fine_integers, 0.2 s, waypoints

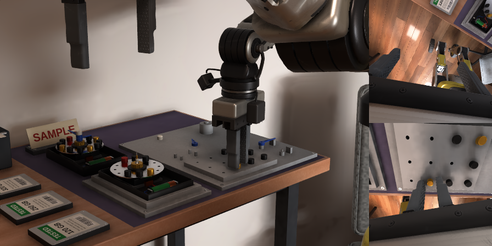R 332 -95 885, 0 -1 -100, 1 -100 1, 22. L 298 271 1142, 0 0 -100, 0 -100 0, 110. Base. Camera -190 824 1266, 55 -79 -28, -82 -57 -1
33177,-9473,88492,31346,192,42,2193,29839,27119,114195,31405,-24,-10,11000,0,0,0

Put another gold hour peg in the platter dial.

33187,-9473,88079,31351,191,45,2193,29838,27121,114195,31404,-23,-9,11000,-12,6,0
